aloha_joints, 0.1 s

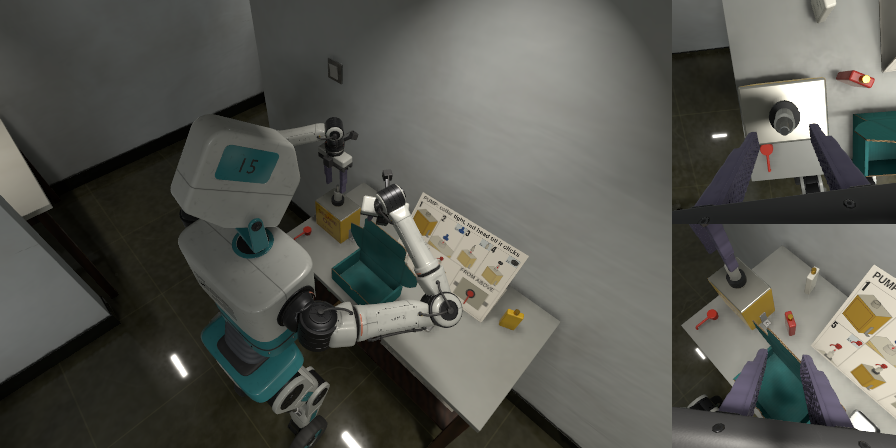R joints 79 38 -49 116 -99 99 -141, 467 -93 357, 36 35 -86, 56 -82 -10, 42. L joints 92 29 -80 73 -92 100 -138, 564 183 259, 3 0 -100, -4 -100 0, 64. Torso joints 380. Base. Camera -198 -530 1252, 47 44 -76, 68 -73 0
[1.610, 0.505, -1.393, 1.270, -1.614, 1.746, -2.415, 0.50, 1.377, 0.655, -0.851, 2.028, -1.725, 1.721, -2.465, 0.33, 0.380, 0.000, 0.000, 0.000]

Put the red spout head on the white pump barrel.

[1.564, 0.649, -1.392, 1.545, -1.657, 1.677, -2.302, 0.50, 1.378, 0.655, -0.851, 2.028, -1.725, 1.721, -2.464, 0.33, 0.380, 0.000, 0.000, 0.000]
